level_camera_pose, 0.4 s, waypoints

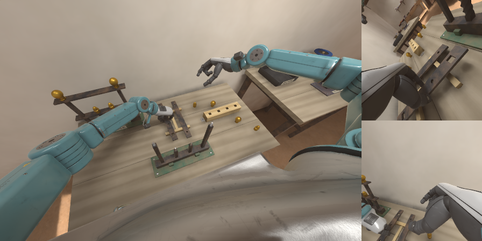R 101 365 468, -66 71 -24, -35 0 94, 37, tips 15 11 124, 15 82 125, 6 44 74. L -81 584 382, -5 99 13, -93 0 -38, 13, tips 16 -27 124, 15 -66 125, 6 -44 66. Base. Head -21 57. Camera 633, 0 84 54, 100 0 0
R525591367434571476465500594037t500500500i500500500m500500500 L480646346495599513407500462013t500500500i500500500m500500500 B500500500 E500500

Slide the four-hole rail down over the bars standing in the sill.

Rt500501500m500500499 L481633346493599512415500448000t502477493i503521492m500499498
